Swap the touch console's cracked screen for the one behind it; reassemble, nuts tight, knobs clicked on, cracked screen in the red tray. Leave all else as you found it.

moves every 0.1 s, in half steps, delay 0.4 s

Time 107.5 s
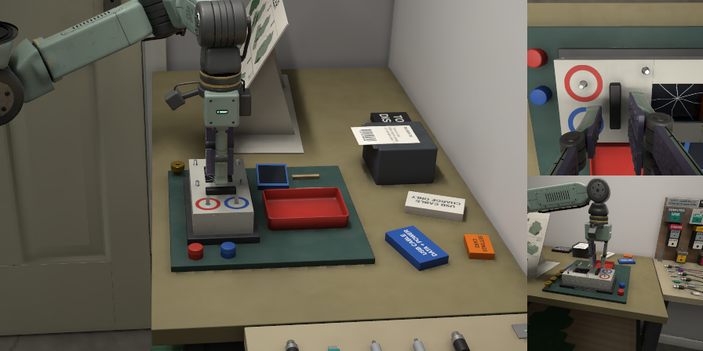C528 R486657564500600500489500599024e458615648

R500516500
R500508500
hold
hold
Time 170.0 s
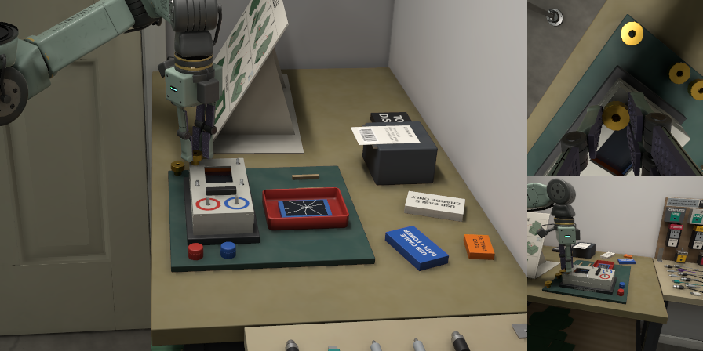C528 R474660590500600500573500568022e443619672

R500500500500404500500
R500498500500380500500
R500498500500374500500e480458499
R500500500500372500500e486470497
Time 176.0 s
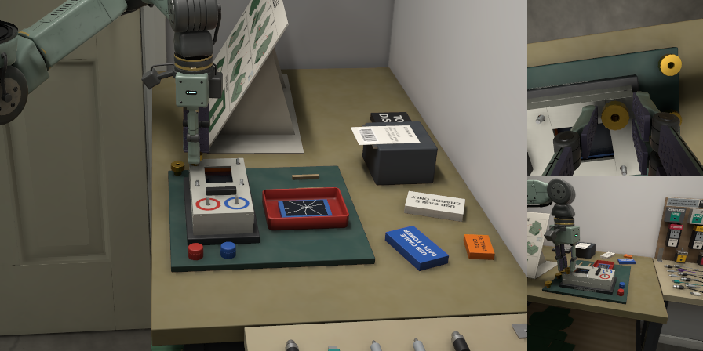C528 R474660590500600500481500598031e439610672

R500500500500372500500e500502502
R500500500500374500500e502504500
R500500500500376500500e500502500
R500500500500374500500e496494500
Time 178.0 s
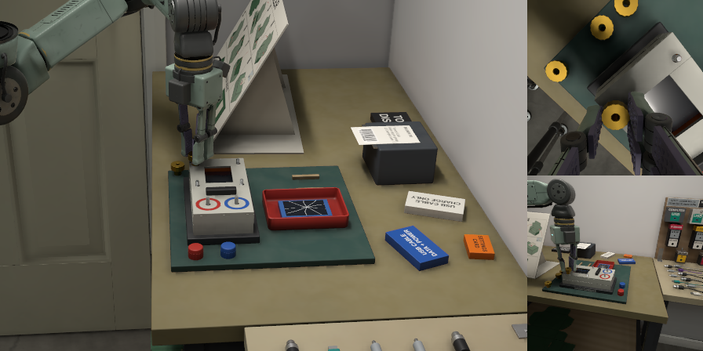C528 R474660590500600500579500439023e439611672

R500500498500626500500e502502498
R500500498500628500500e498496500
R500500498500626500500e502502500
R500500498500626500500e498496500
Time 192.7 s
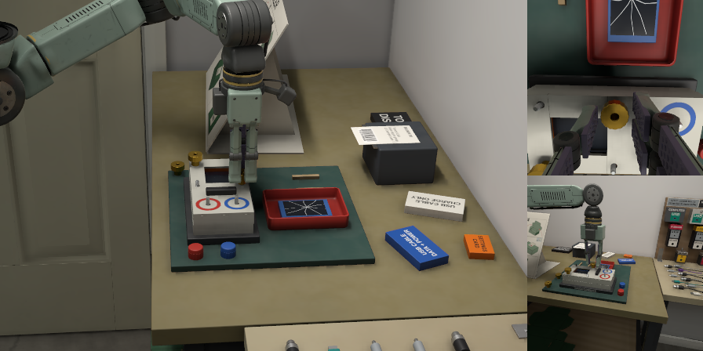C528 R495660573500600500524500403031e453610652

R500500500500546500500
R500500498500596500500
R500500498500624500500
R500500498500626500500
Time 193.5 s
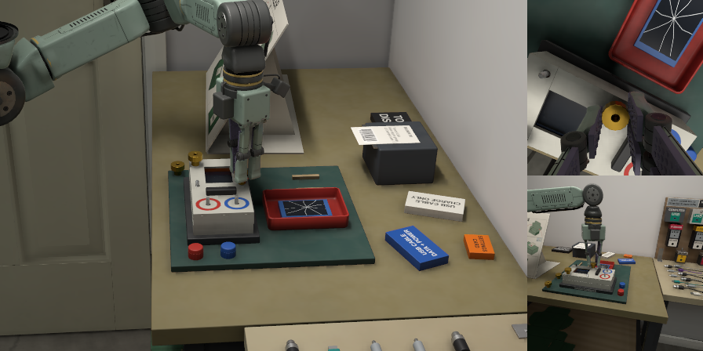C528 R495660573500600500546500411023e455616653

R498500498500628502500
R498500498500630500500e500500500
R498500498500628500500e498494500
R498500500500630502500
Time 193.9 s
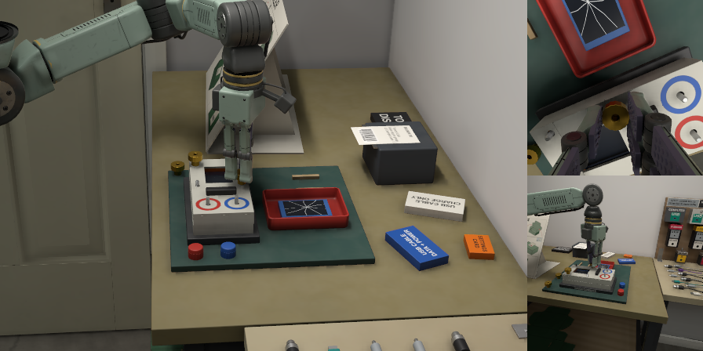C528 R495660573501600500460500408022e457619652

R498500500500628502500e498498502
R498500500500626502500e498494500
R498500500500626502500
R498500500500628502500e500500500
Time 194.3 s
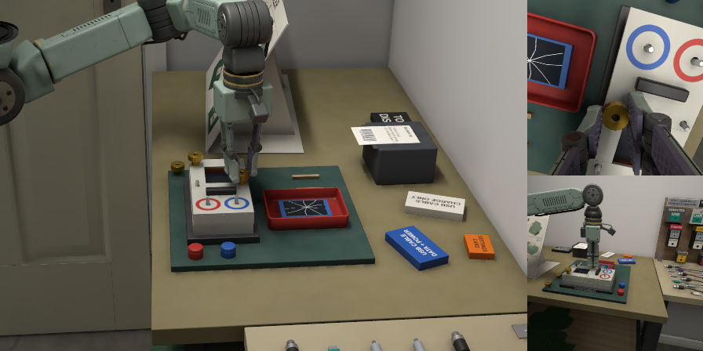C528 R495660573500600500403500474022e457619652

R498500500500626502500
R500500500500628500500e498494500
R500500500500626500500e498494500
R500500500500626500500
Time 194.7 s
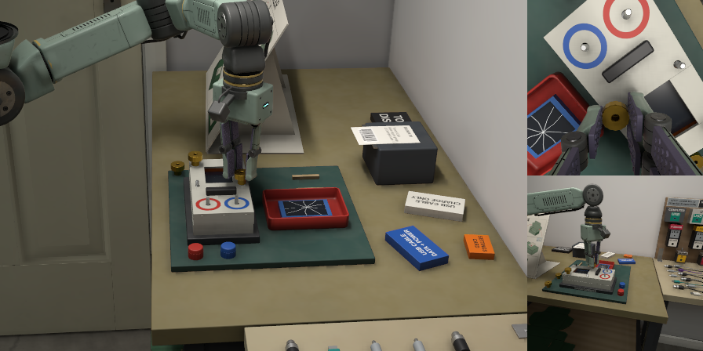C528 R495660573500600500420500560022e457619652

R500500500500626500500e500498500
R500500500500618500500
R500500500500578500500
R500500500500532500500
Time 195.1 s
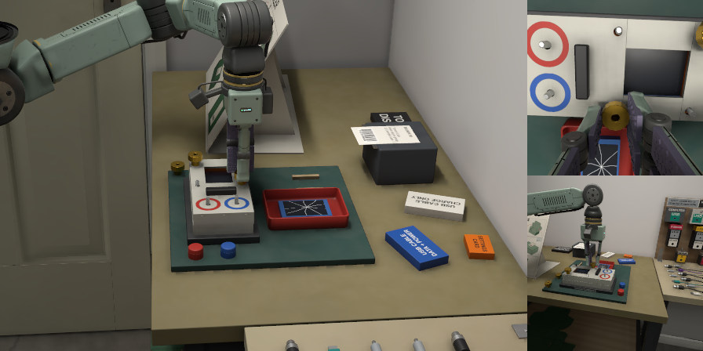C528 R495660573500600500496500600022e457618652

hold
hold
R500500500500498500510
R500500500500490500509
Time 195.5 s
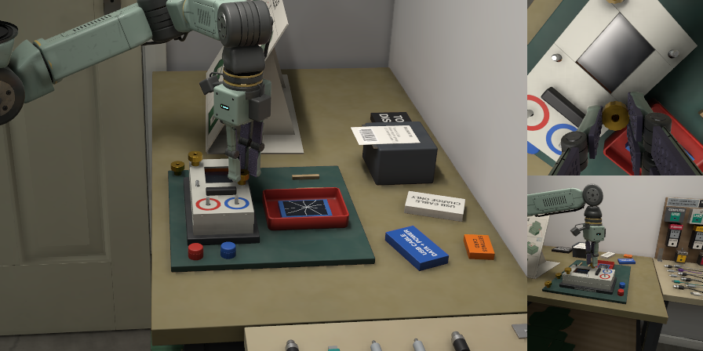C528 R495660573500600500566500575022e457620652

R500500500500448500500e492480501
R500500500500404500500
R500500500500378500500
R500500500500372500500
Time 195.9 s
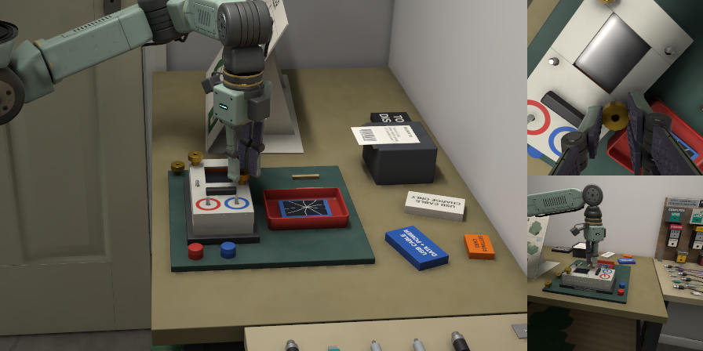C528 R495660573500600500568500573024e457620652

R500500500500372500500
R500498500500374500500e490478499
R500500500500376500500e496490500
R500500500500372500500e502502500
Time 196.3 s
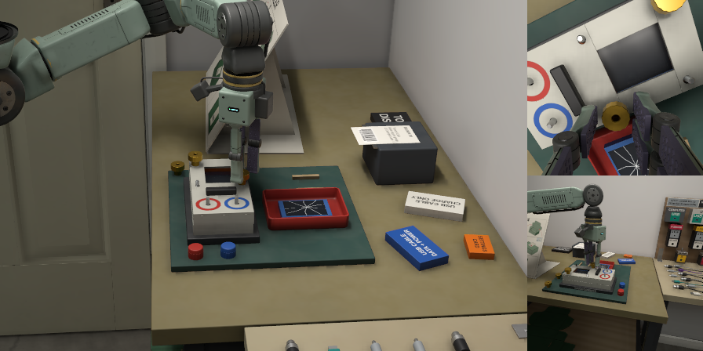C528 R495660573500600500520500598031e455615653

R500500500500372500500e500500500
R500500500500372500500e498496500
R500500500500374500500e500500500
R500500500500376500500e500500500
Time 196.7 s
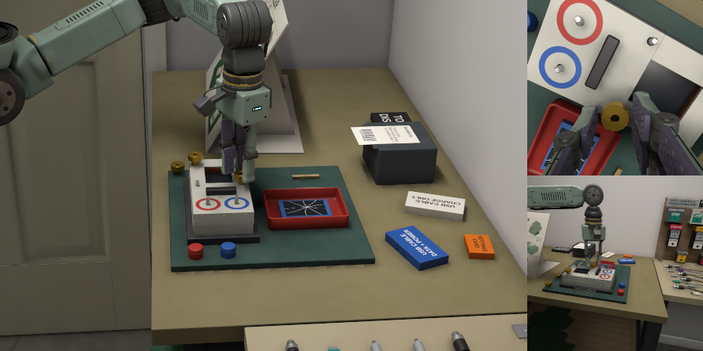C528 R495660573500600500436500577031e453610652

R500500500500372500500e502504500
R500500500500374500500
R500500500500372500500e500502500
R500500500500374500500e498500502
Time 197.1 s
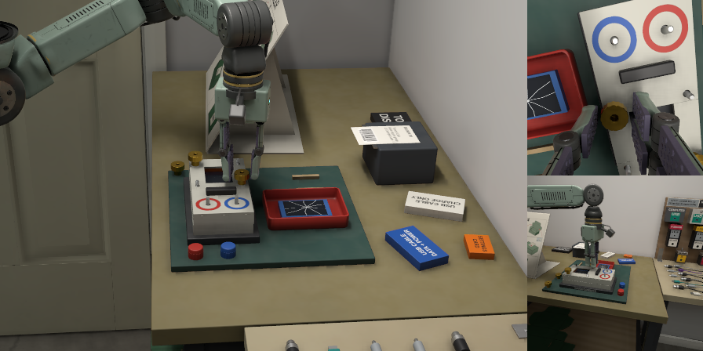C528 R495660573500600500400500499031e453610652

R500500500500372500500e504510500
R500498500502372500500e498496502
R500500500500372500500e504506500
R500500500500372500500e498496500
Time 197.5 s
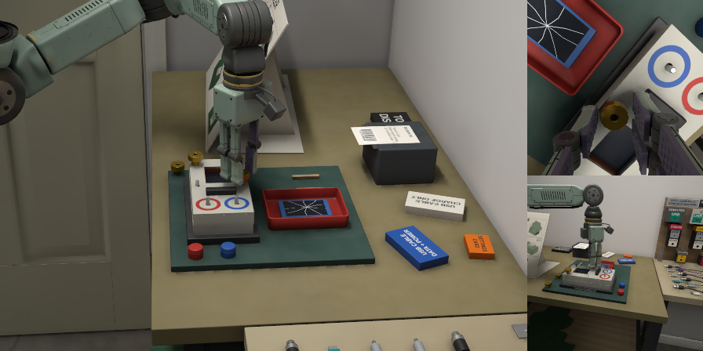C528 R495660573500600500439500421031e453609652

R500502500500374500500e502508502
R500500500500382500469e500498498
R500500500500422500500
R500500500500476500500
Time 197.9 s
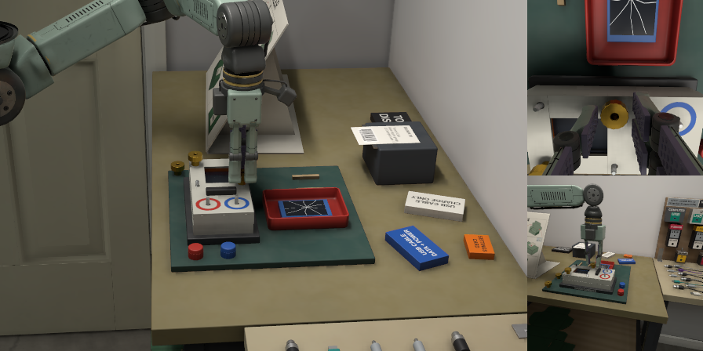C528 R495660573500600500524500403031e453610652

R500500500500546500500
R500500500500596500500
R500500498500622500500
R500500498500628500500e518542497
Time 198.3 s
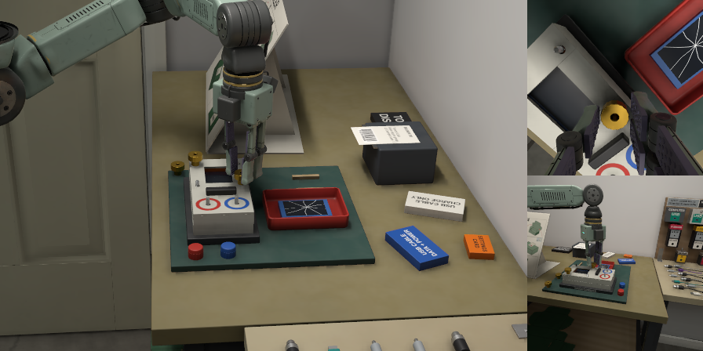C528 R495660573500600500585500448024e453609653

R500500498500628500500
R500500498500626500500e510528499
R500500498498628500500e502504500
R500500498500626502500
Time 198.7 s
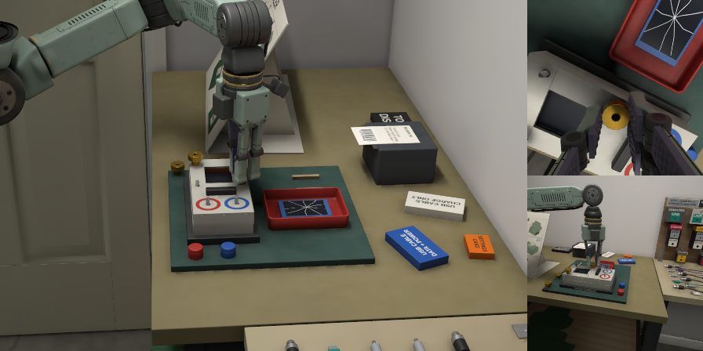C528 R495660573500600500546500411023e455614653

R500500498500628502500e498494500
R498500498498626500500
R498500498498626500500e502506500
R498500498500626502500e498496500
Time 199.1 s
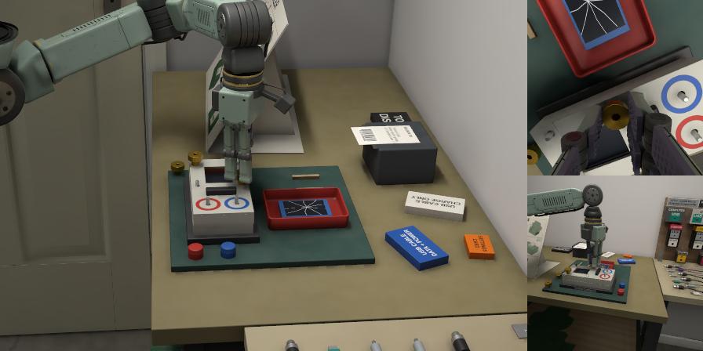C528 R495660573500600500459500409022e457619653

R498500498500626502500
R498500498500626502500e500498498
R498500498500626502500e500496498
R498500500500628500500
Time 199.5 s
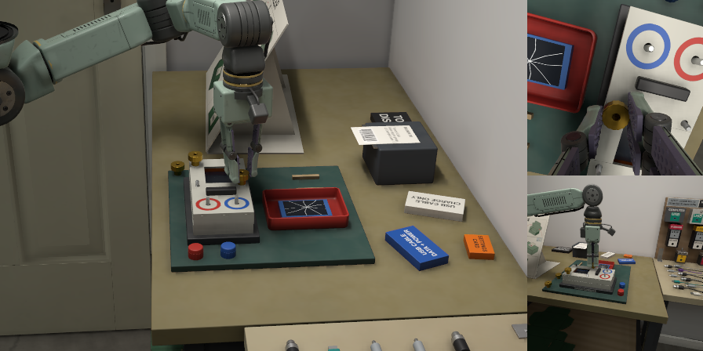C528 R495660573500600500401500486022e457619652

R498500500500626502500e500500500
R498500500500626502500e500498500
R498500500500626500500e500500500
R498500500500628500500e500498498
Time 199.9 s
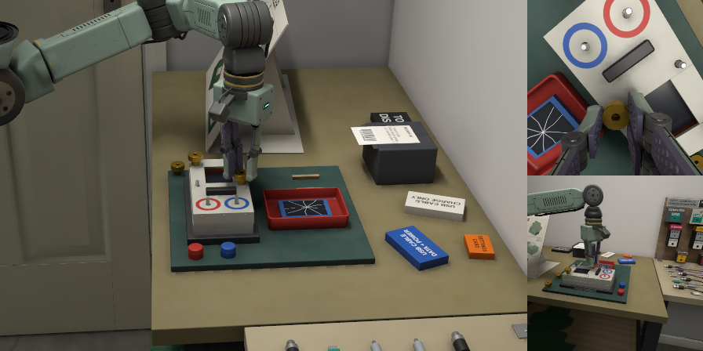C528 R495660573500600500420500560022e457619652

R498500500500626500500
R500500500500618500500
R500500500500578500500
hold
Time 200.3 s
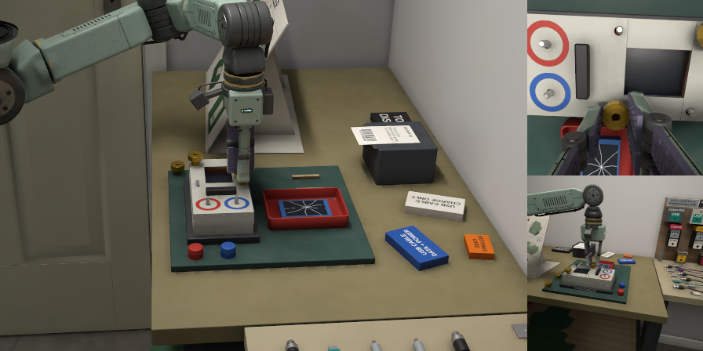C528 R495660573500600500507500600022e457619652

R500500500500506500500
hold
hold
R500500500500498500510
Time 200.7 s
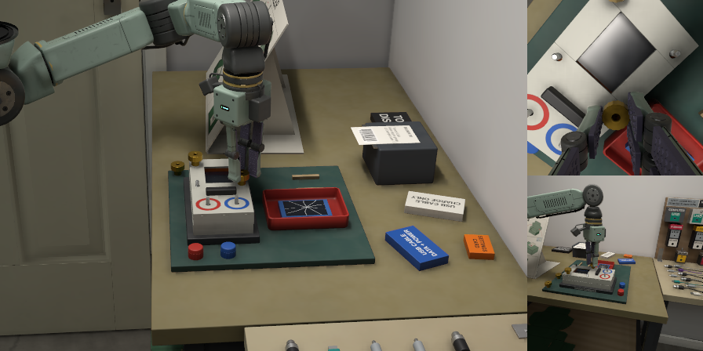C528 R495660573500600500566500575022e458622652

R500500500500490500509
R500500500500450500500
R500500500500404500500
R500500500500378500500
R500500500500372500500
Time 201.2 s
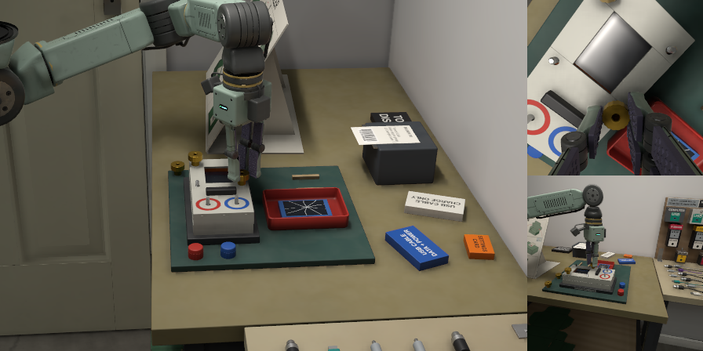C528 R495660573500600500568500573024e458622652

R500500500500372500500e484460501
R500500500500372500500
R500500502500374500500
R500500502500374500500e494490504
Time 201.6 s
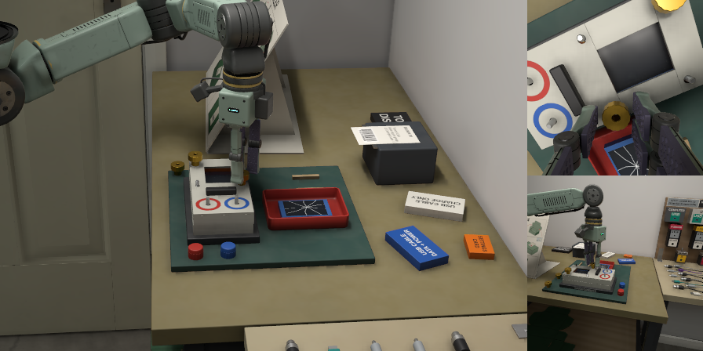C528 R495660573500600500519500598032e457618652

R500498500498374500500
R500500500500372500500e502504500
R500498500500372500500e500498500
R500500498500374500500e504510500
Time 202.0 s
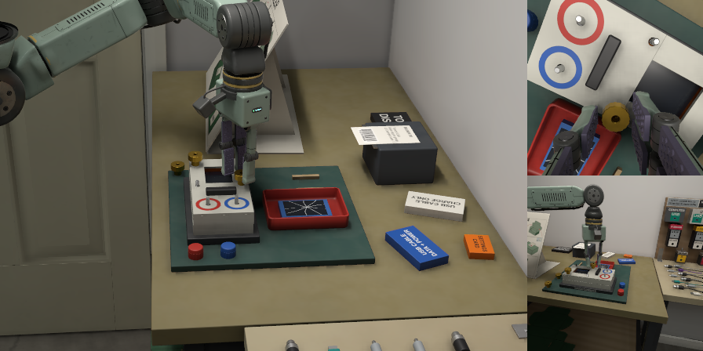C528 R495660573500600501435500576031e453610652

R500500500500374500500e498498500
R500502500500374500500e502506500
R500500500500372500500e498494500
R500500500500376500500e500500500
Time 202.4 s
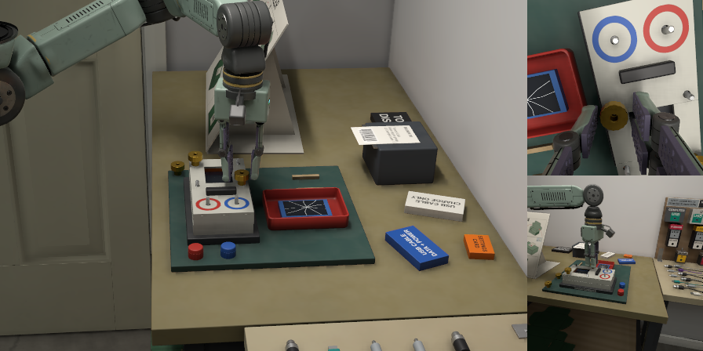C528 R495660573500600500401500486032e453610652

R500500500500374500500e500498500
R500500500500374500500e502506502
R500500500500374500500e500500500
R500500500500374500500e502504498
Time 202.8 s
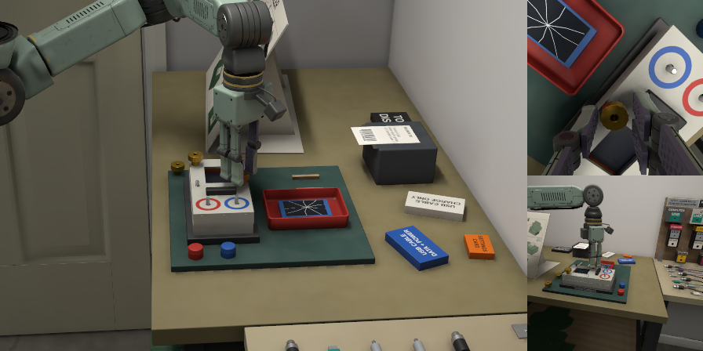C528 R495660573500600500439500420031e453610652

R500500500500376500500e500500500
R500500500500382500469
R500500500500424500500
R500498500500476500500
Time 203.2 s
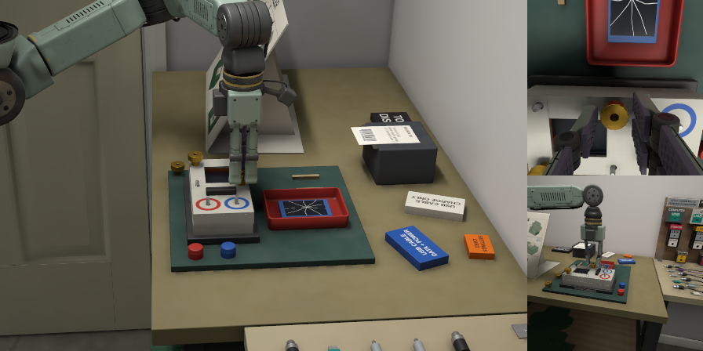C528 R495660573500600500525500403031e453610653

R500500500500546500500
R500500498500596500500
R500500498500622500500e518542501
R500500498500628500500
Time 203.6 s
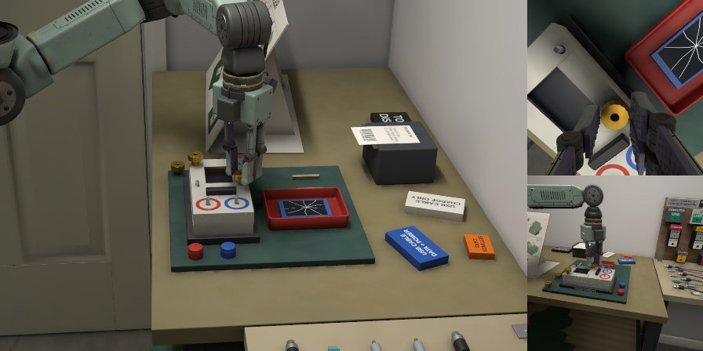C528 R495660573501600500584500446025e452608652

R500500498500630500500
R500500498500628502500
R500500498500630502500e506514498
R500500498500630500500e504506496
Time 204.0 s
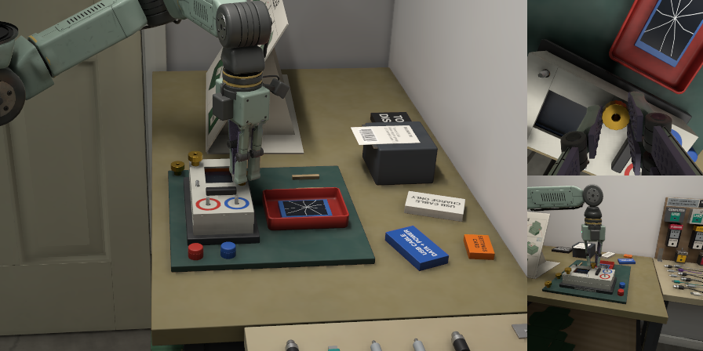C528 R495660573500600500546500411023e454613653

R500500498498630500500
R498500498498628500500e500498500
R498500498498630502500
R498500498500628502500e498494500
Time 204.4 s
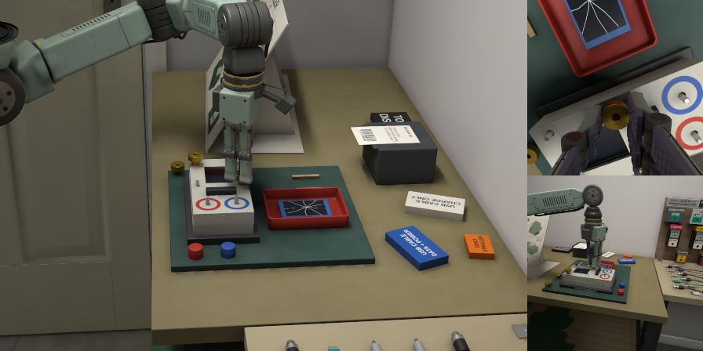C528 R495660573500600500450500413022e457619652

R498500498500626502500e500498498
R498500498500628502500
R498500498500630502500e500498498
R498500498500628502500
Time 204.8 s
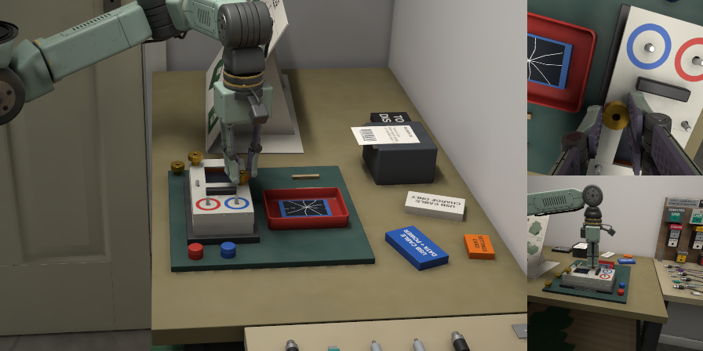C528 R495660573500600500403500475022e457619653

R498500500500626502500e500498498
R498500500500630502500e498496500
R498500500500626500500
R498500500500628500500e498496502
